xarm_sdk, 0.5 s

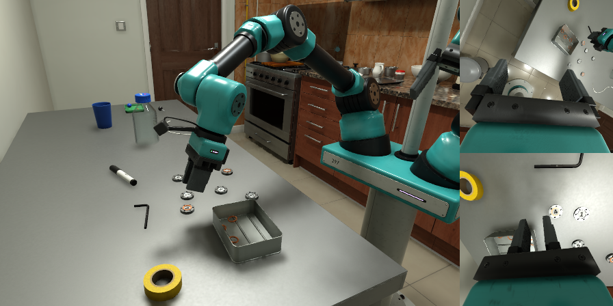R 802 -24 94, 38 -1 -92, -18 -98 -7, 25. L 524 303 303, 57 -9 -82, 22 -94 26, 94. Camera 1044 505 407, -49 -78 -39, -85 53 1
right.set_servo_cartesian([802.1, -24.2, 93.9, -175.9, -22.2, -11.9])
right.set_gripper_position(226)
left.set_servo_cartesian([524.4, 302.9, 302.8, 162.4, -31.2, 22.4])
left.set_gripper_position(850)

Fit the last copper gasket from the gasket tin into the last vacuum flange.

right.set_servo_cartesian([775.9, 61.9, 80.8, -175.6, -11.1, -11.7])
left.set_servo_cartesian([524.4, 303.0, 302.8, 162.4, -31.2, 22.4])
